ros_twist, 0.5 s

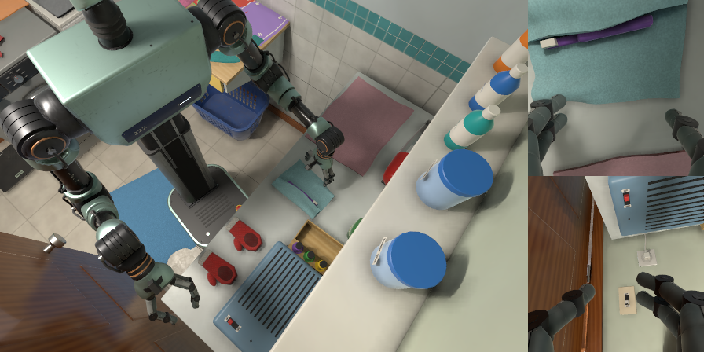R 511 -260 1211, 77 0 -64, 0 100 0, 45, tips 0 -32 145, 12 31 146, -12 30 146. L 402 375 925, 2 -3 -100, -100 10 -2, 110, tips 0 64 146, 12 -63 147, -12 -63 147. Base. Camera 617 -85 2033, -28 24 -93, 65 76 0

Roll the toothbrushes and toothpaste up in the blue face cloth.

right_twist: {linear: {x: 0.000, y: 0.000, z: 0.000}, angular: {x: 0.00, y: 0.00, z: 0.00}}
right_gripper: {position: 0.045}
right_thumb: {thumb_x: 0.000, thumb_y: 0.000, thumb_z: 0.000}
right_index: {index_x: 0.000, index_y: 0.000, index_z: 0.000}
right_middle: {middle_x: 0.000, middle_y: 0.000, middle_z: 0.000}
left_twist: {linear: {x: -0.003, y: 0.013, z: -0.014}, angular: {x: 0.05, y: 0.03, z: 0.23}}
left_gripper: {position: 0.119}
left_thumb: {thumb_x: 0.000, thumb_y: 0.001, thumb_z: 0.000}
left_index: {index_x: 0.000, index_y: -0.001, index_z: -0.002}
left_middle: {middle_x: 0.000, middle_y: -0.002, middle_z: -0.002}
cmd_vel: {linear: {x: 0.000, y: 0.000}, angular: {z: 0.000}}
